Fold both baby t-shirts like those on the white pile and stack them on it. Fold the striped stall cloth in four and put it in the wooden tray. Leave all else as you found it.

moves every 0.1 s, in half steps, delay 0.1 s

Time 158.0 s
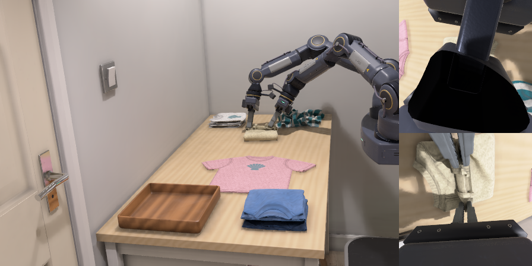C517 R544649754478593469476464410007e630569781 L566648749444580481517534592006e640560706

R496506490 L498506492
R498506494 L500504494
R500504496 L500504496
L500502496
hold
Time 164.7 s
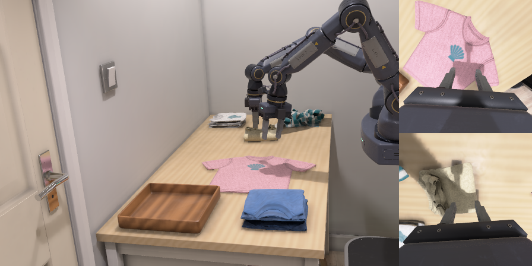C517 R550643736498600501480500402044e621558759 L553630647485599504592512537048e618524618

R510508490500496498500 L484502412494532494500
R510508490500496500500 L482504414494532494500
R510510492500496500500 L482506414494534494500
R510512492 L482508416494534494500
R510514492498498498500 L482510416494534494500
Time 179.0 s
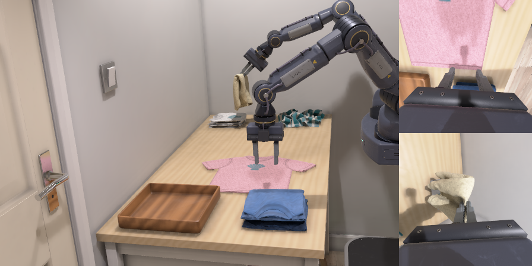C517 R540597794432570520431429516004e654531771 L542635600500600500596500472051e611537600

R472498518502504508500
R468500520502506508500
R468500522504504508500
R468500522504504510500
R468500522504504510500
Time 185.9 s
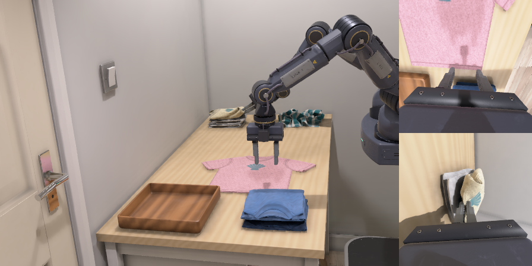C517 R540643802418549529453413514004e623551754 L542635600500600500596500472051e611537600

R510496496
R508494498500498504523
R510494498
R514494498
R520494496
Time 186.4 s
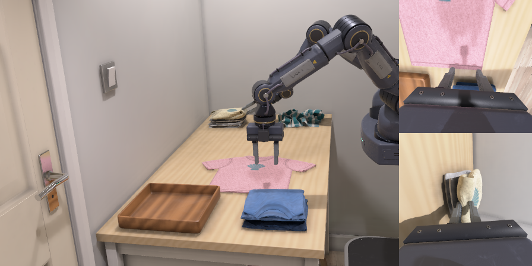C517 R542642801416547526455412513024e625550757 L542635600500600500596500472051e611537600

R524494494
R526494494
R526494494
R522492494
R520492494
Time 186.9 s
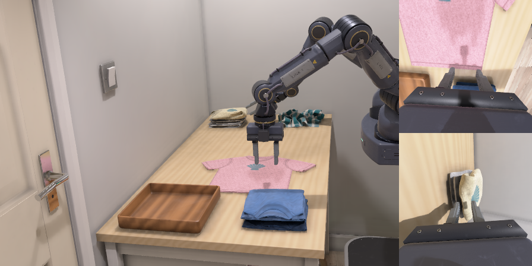C517 R548641799415547526455412512027e627547756 L542635600500600500596500472051e611537600

R518490494
R516486494498500498500
R516482496
R514482494498498498500
R512482494
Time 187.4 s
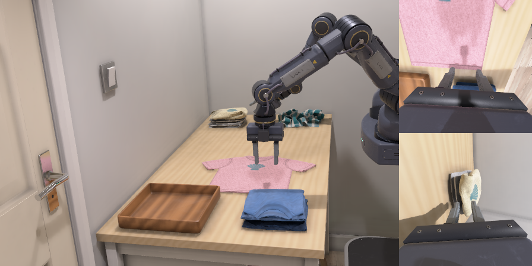C517 R552637798416548526454412513027e630542755 L542635600500600500596500472051e611537600

R508484496498498498500
R506486498
R506492500500500498500
hold
hold
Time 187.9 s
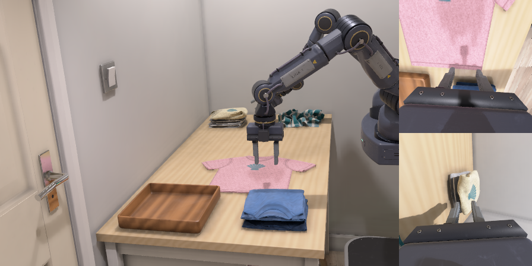C517 R554634797417550524452413513027e634538756 L542635600500600500596500472051e611537600

hold
R500498498
R496498492500498500500 B500499498
R492498484 B501498495
R490500480498496500500 B501497492
R486500474 B501497490
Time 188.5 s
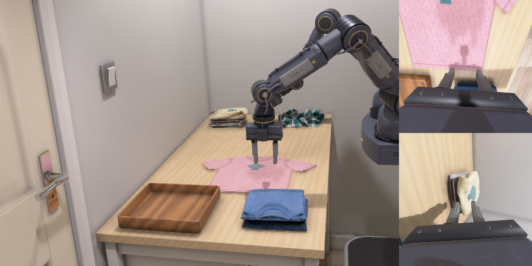C517 R554634796417550524452413513027e634538756 L541635602500600500596500471051e610537601

R482498468500496500500 B501496487
R478498462500494500500 B502496486
R478500462500494500500 B502496485
R476498458500492502500 B502495484
R478498458500492502500 B501495484
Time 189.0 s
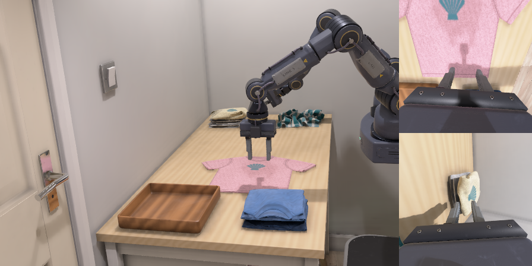C517 R553634796417550524452413514027e636539756 L537635612500600500594500466051e606537607

R478498458500494500500 L504498502 B501495484
R478498458500494500500 B502495484
R478498462500494500500 B502495485
R480500466500494500500 B502496486
R484498470 B501496488
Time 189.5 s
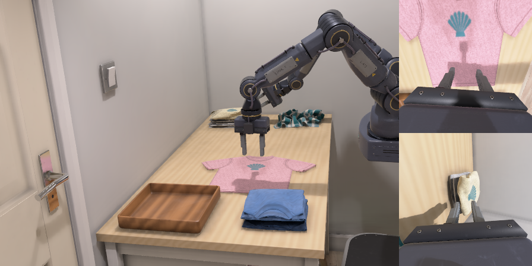C517 R553634796417550524452413514027e638539757 L534635624500600500592500461051e602537615

R488498478500496500500 B501497491
R492498484 B501498494
R496498490 B500499496
hold
R502498498
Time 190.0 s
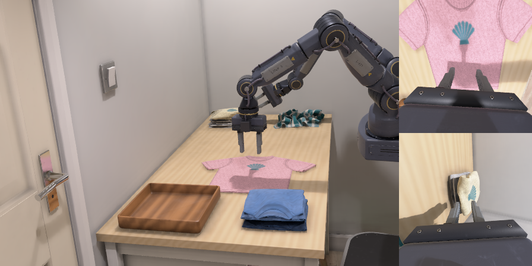C517 R554634796417550524452413514027e639540758 L533635630500600500591500458051e600537620

R498498496 B500499499
R496500492500498500500 B501499497
R496500492 B501499496
R494498488500498500500 B501499495
R494498484 B500498494
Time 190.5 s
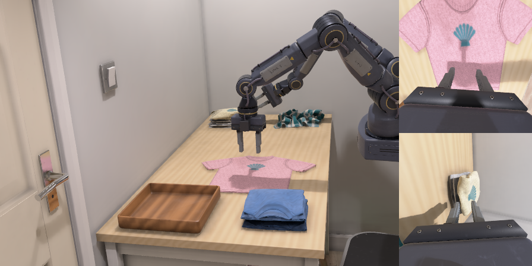C517 R553634796417550524452413514027e639540758 L532635631500600500591500458051e600537621

R492498482500496500500 B500498493
R492498482 B501498493
R490498482500496500500 B501497492
R488500478 B501497491
R490498480500498502500 B501497492
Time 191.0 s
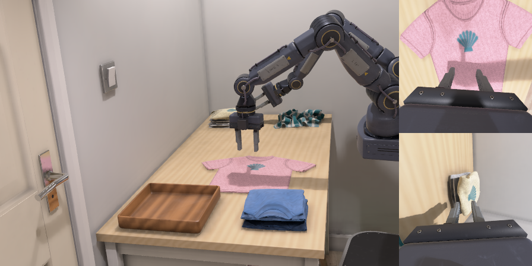C517 R554634796417550524452413513027e640540758 L531635637500600500589500455051e598537625

R488498478500496502500 B501498492
R488498478500496500500 B501498492
R490498478500496500500 B501497491
R490498480 B501497492
R492500484500498500500 B501498493
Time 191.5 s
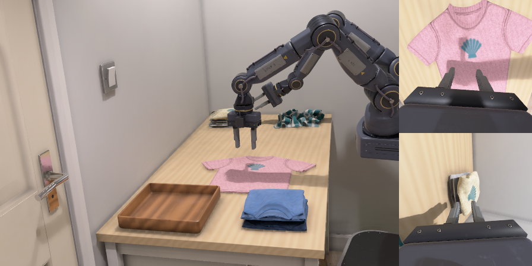C517 R554634796417550524452413513027e641541758 L530635644500600500588500452051e597537629

R492498482500496500500 B501498494
R492498486 B500498494
R494498490 B500499495
R498498490 B500499496
R498498492500498500500
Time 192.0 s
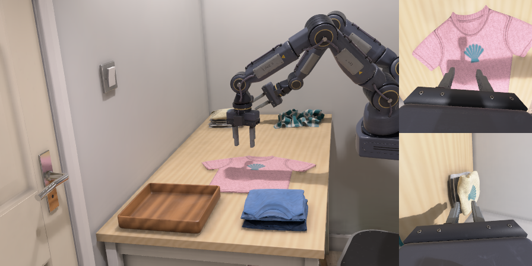C517 R554634796417550524452413514027e642541758 L529635648500600500587500450051e596537632

B500499498
hold
hold
hold
L504496508502498502500
R502498502 L504494522504496506500
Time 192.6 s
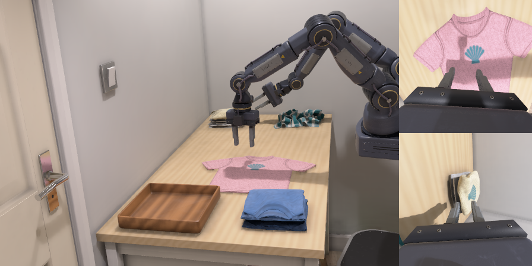C517 R554634796417550524452413513027e642541759 L529635649500600500587500450051e595537633

R504498504 L506492540506494510500
R504498506500500500503 L508490556510492512500
R504500506 L508488570512492516500
R504500508500500502504 L510486580514492518500
R504500508 L512488582516492518500
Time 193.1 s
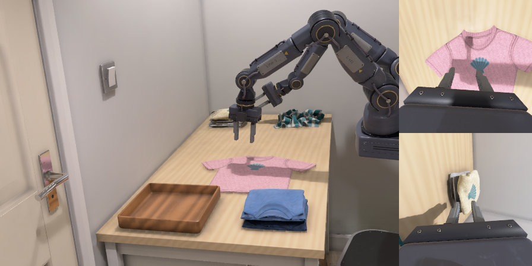C517 R554634797417550524452413513027e642541759 L530634662490599507589512456051e599533635

R504500508 L512490582518492518500
R504500508 L512490582518494518500
R504500508500500502500 L512490584518494516500
R504498508 L512492582516496516500
R504500508500500502503 L512496582516498516500
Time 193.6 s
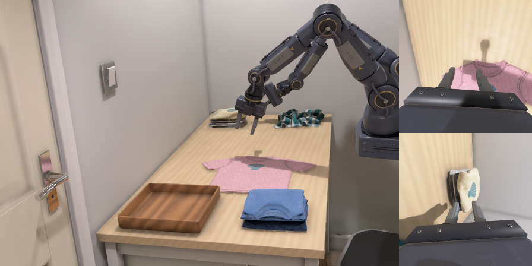C517 R554635799416549524453413513031e642542761 L533631684473594522588533466051e603529639

R504500510 L512496580516498516500
R504502508 L512496582518498516500
R504500508500500502500 L514496582518498516500
R504500508500500502504 L516496582516500518500
R504502510502500502500 L516498582516502518500
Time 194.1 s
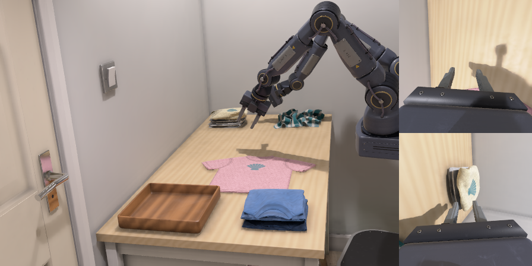C517 R555635802415548524454412513034e642543763 L535631707459584535582551474051e603527648

R504502510 L514498582516502516500
R502502510500500502500 L514502578516504516500
R502502510500500504500 L516502578516506520500
R502502510500500504503 L518504578514506520500
R502502510 L518506582512508522500
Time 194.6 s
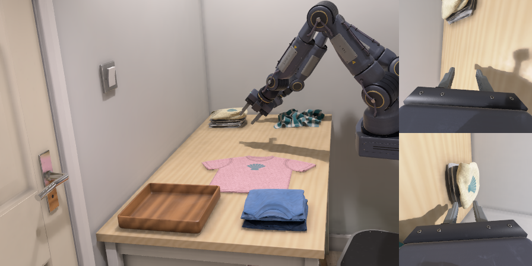C517 R555636805414546524456411513035e642544765 L539631729448570548572567481051e607527670

R502504510502500502500 L516508580512508522500
R502506510502500502500 L516508578512508522500e516534582
R500506510500500504500 L516510578510508520500
R500504510500500504500 L516510578510508520500
R500504512502500502503 L514510578510506518500
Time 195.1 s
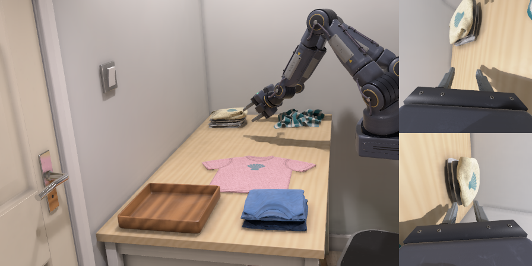C517 R555638808413543524458410512038e641547767 L543634751440553559556581484051e613535694

R498506512502500502500 L512512576508504516500
R496508510 L510512578506504514500
R494508510500500502500 L508512576506504512500
R494506510 L506512568506504510500
R494506508500502502500 L504512556504502508500
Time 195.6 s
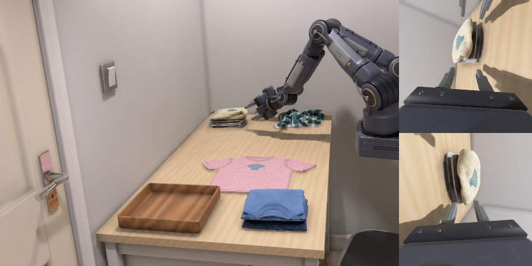C517 R554640811413542525460409511041e640550770 L546637773436540566543589488051e619547712

R496504504 L504508538
R498502502 L502504522
L500500508500500502500
L502500502
hold
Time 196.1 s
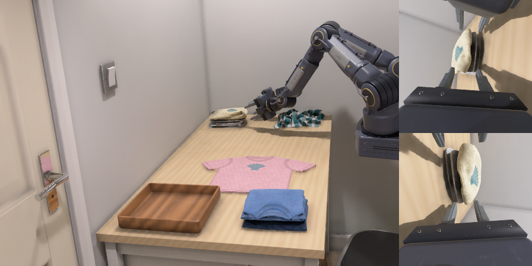C517 R553641813412541525461409512041e639552770 L546639783435536567539591489051e622553718

hold
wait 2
L500498496
R500498496 L498498494
hold
hold
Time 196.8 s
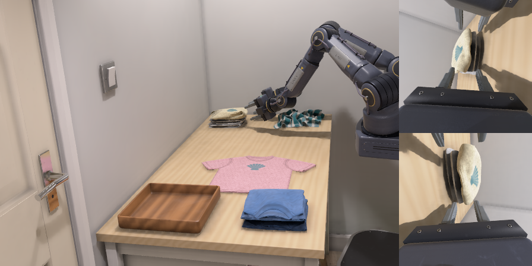C517 R553641813412541525461409512041e639552770 L546640782435536567539591489051e622554718

hold
L500498500
R498498498502500502500 L498498502
R496500500502498504500 L496500504
R494500500 L494500504502502502497
R492502500500500504500 L492498506
R490502500502500504500 L490498508502500502500
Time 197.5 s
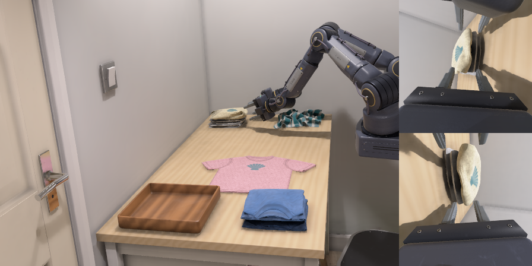C517 R552642813412539525462408511041e638553771 L545640784435535568538592489051e621555718

R488500502502500504500 L490498510
R488500502502500504500 L488498510502500502500
R490502500 L488498510
R490500502 L490498510500500502500
R488498502500500502500 L490498508
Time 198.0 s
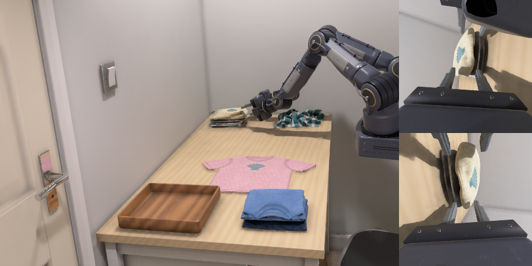C517 R548643813410536525465407510041e636557770 L542640787435533568537592490048e619557719

R488498502 L490498508
R488498502 L488500508
R488498502 L488498510
R486498502 L490498510
R486498502 L490498510
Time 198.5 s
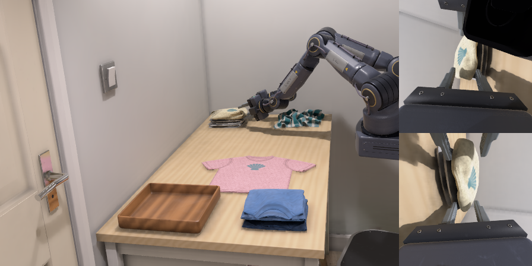C517 R545643815410535525466407510041e635559771 L539640790435533568536593490048e618560720

R488498502 L490498508
R492498502 L492498504
R494498500 L496500504
L498500502
hold
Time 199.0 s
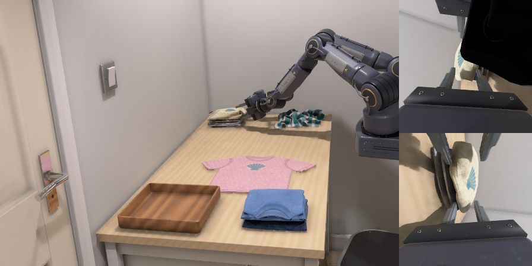C517 R542643816410535525466406510041e635561771 L536640792435533568536593490048e617562720

R500498498
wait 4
R502498498500500500497 L500498498500500500496
R502500498500500500487 L500498498500500500484
R502500498500502500500 L500500498500500502500
R502500498500502500476 L500500500500500502475
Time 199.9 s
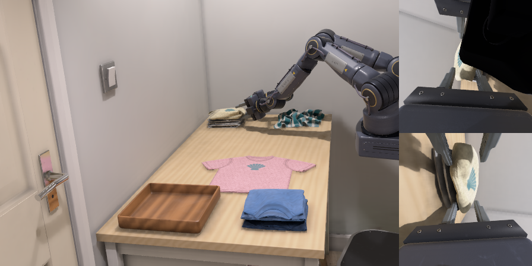C517 R541643815410536525466407510041e634561771 L536640792435533568537593490044e616562720

R500498498 L498500500
R498498500500500500467 L498498500500500500490
R496498500
R496498500502500500473 L500498500500500500495
R496496500 L498498500500500500495
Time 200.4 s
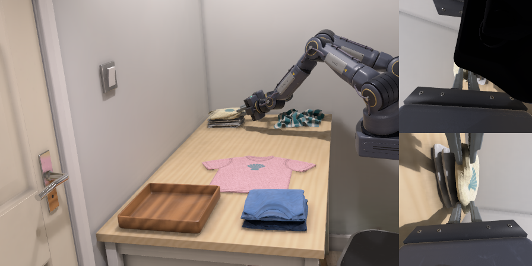C517 R541643816410536526466407510013e634561771 L535641792435533568536593489010e616563720

R496496500500500500500
hold
hold
hold
R500496498
hold
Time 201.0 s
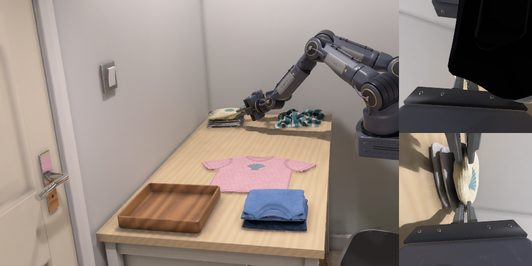C517 R540643816410536526466407510007e634562771 L535641793435533568536593489008e616563720

R500496498
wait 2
R500494498 L500494498
R500488498 L500488498
R500480500500500498500 L498480498
R498474500500500496500 L496476500500500498500
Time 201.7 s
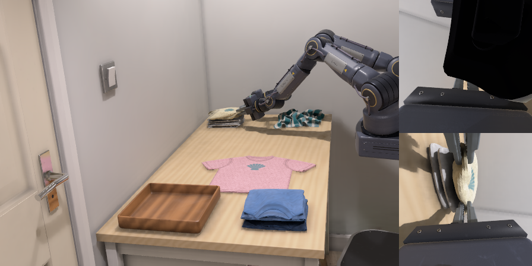C517 R540642816410536526466407510007e634561771 L535640793435533568536593489008e616562720

R494468500500500496500 L494470500500500496500
R492462500498500496500 L490464500
R490462500498500496500 L490464500500500498500
R490462504500500496500 L488464500500500498500
R488462502 L486464500
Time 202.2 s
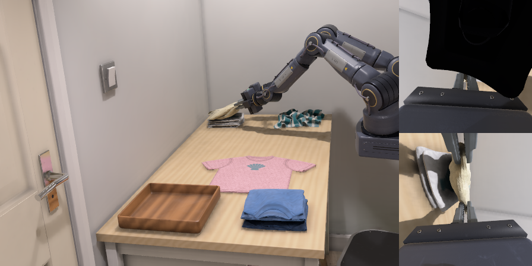C517 R538633817412539526462408511007e638555772 L533632793435535568538592489008e615557717

R488464502 L486464502
R488466502 L486466502
R488466504 L484466502
R484464504 L482466502
R482466504 L482468504
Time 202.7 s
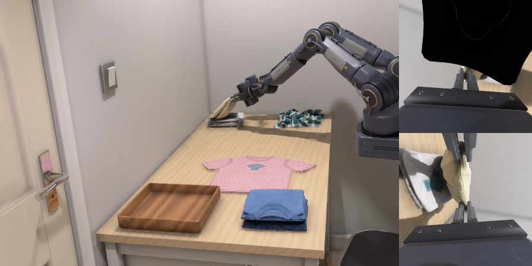C517 R534624818412540526461409511007e641552774 L528623794435535568538592489008e613554713

R480466502500498502500 L478466504
R478466504 L476468504500500502500
R476468504502500502500 L476468506
R478468506502500504500 L476470506502500502500
R476470504 L474470504502500504500
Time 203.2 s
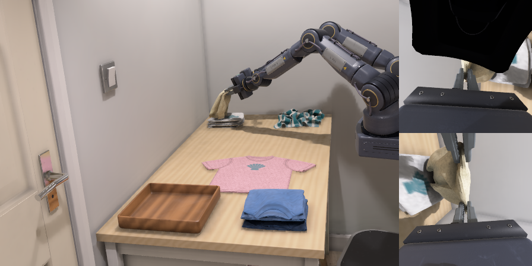C517 R528616820412540526462408511007e643553779 L522615796435535568538592489008e609553710

R476470506500500502500 L476472506502500504500
R476470504502500504500 L474472506502500504500
R476472504502500506500 L472472504502500504500
R474472504502500506500 L472474504502500504500
R474474506502500506500 L472476506502500506500
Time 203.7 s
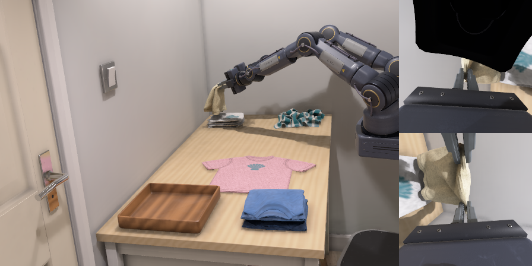C517 R520608822411536526465407510007e644559786 L514607798434532568535593490008e604555708

R476476506502500508500 L474480506502500508500
R478482504 L478482504502500506500
R488488502502500504500 L486488502502500504500
R494492502 L492490500
R498492498
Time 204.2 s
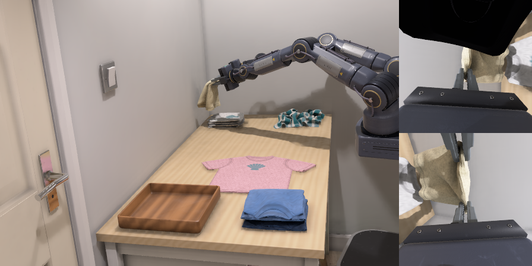C517 R514603824409532527469405509007e643568790 L507603800433527569530595492008e600560707

R502496496500500502500
hold
hold
hold
hold
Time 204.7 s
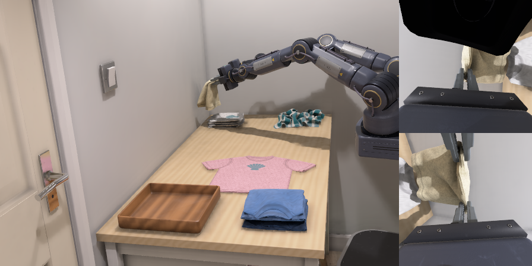C517 R513602824409531527470405509007e642569790 L507602800433527569530595492008e600561707

hold
R504496494
hold
hold
hold
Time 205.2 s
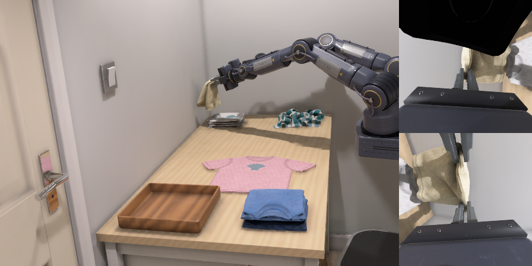C517 R513602824409531526470405509007e642568790 L507602800433527569530595492008e600561707

hold
hold
hold
hold
hold
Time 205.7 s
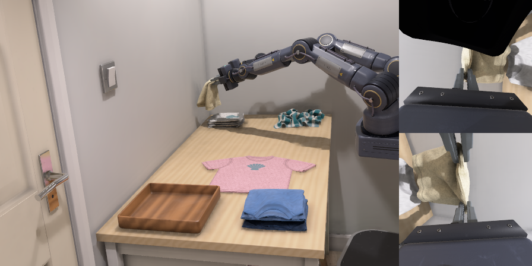C517 R513602824409531527470405509007e642568790 L507602800433527569530595492008e600561707

hold
hold
hold
hold
R498498498502500504500 L498498500502500504500
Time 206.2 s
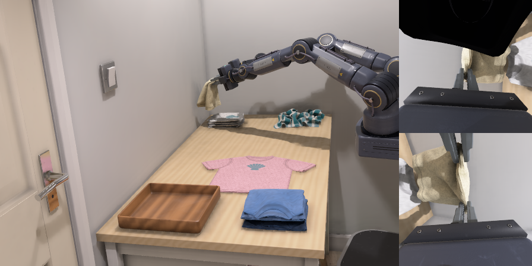C517 R513602824409531527470405509007e642568790 L507602800433527569530595492008e600561707

R494500500502500508500 L492500500502500508500
R486504502504500514500 L484504502504500514500
R478506506506500520500 L476504504506502520500
R474510506506500522500 L474510506506502522500
R474512504506500522500e464560470 L474512504506500522500
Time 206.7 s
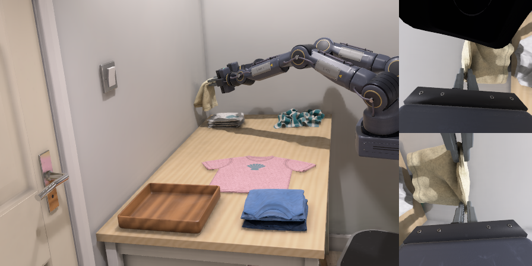C517 R509604825406519527481402505007e638573787 L502604801431517570518598495008e599567709

R480516502506500520500 L480514504506500520500
R488518500506500514500 L486518500504500514500
R494526500504502510500 L494526500504500510500
R498532498502502508500 L498530500502500508500
R502532498 L500532498
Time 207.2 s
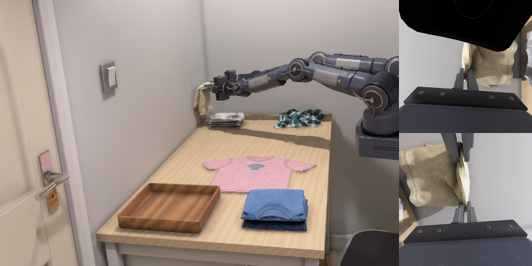C517 R504610826404505528495400501007e632587782 L498610802429504571505600499008e597581712

R508524498500500500500 L506524496
R522516494498500494500 L520516492500500494500
R534512488498500488500 L532512490498500488500
R544508484496500486500 L540508488496500486500e512446498
R544510482496500484500 L542510486496500484500
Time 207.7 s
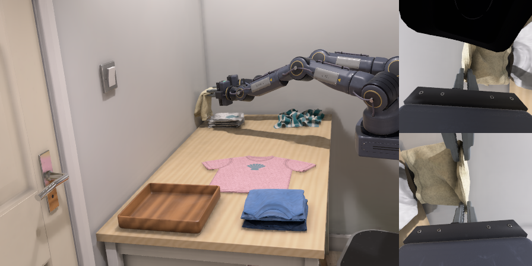C517 R508616825405510528490401502007e634585784 L502616801430509571509600497008e598580714

R540512484496500486500 L540512486496500486500
R536514486496500488500 L536514490496500490500
R534516488498500490500 L534516490496500490500
R532516490498500492500 L532516490498500490500
R532518490498500492500 L532516490498500492500
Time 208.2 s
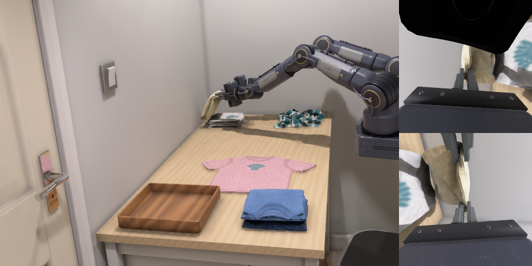C517 R519620822406522528479402506007e638569784 L511620798431519570521598494008e603568713

R530516488498498492500 L530518490498500494500
R530518490498498492500 L530518488498500494500
R530520490498500492500e510488506 L532518490498500492500
R530520490498500494500 L530520490498500492500
R530520490498500494500 L528522490498500494500
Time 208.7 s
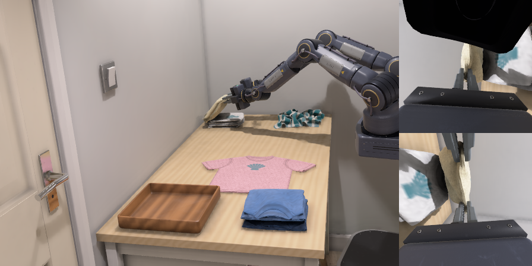C517 R526626820408529527472404508007e641563785 L520625796433525569528596492008e606563714

R530522490498500494500 L528522492498500494500
R528520490498500494500 L528522492498500494500
R526524490498500494500 L528522490
R526524490500500494500 L526524490500500496500
R526524492500500496500 L524524492500500494500
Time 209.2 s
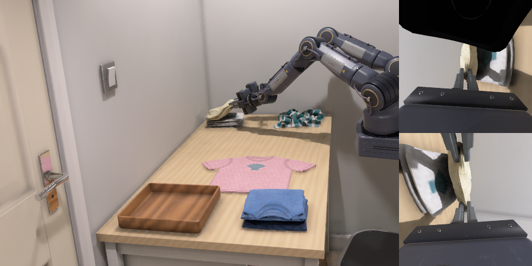C517 R534632818410534526467406509007e643560785 L527632794434529569532594491008e609561715

R524524492498500496500 L524526492
R524526492 L524528492498500498500
R522526492500500498500 L522526492498500498500
R518526492500500498500 L520526492
R516522494 L516520494500500498500
